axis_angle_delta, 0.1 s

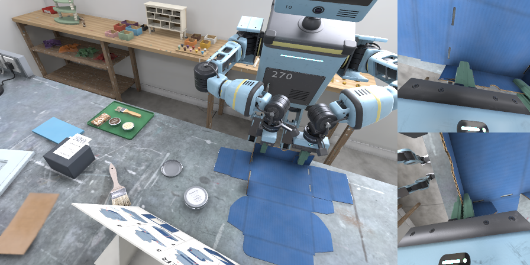R 482 -72 38, 0 0 -100, 100 2 0, 3. L 498 74 39, 5 1 -100, 2 -100 -1, 0. Base. Camera 1145 -149 698, -70 -21 -69, -30 95 2

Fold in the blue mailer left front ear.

right position: 0.1 0.0 -0.1; rotation: 0.18 0.07 -0.98 1.0; gripper: 0.0
left position: 0.9 0.4 0.3; rotation: -0.32 0.67 -0.67 0.3; gripper: 0.0
base: 0.0 0.0 0.0
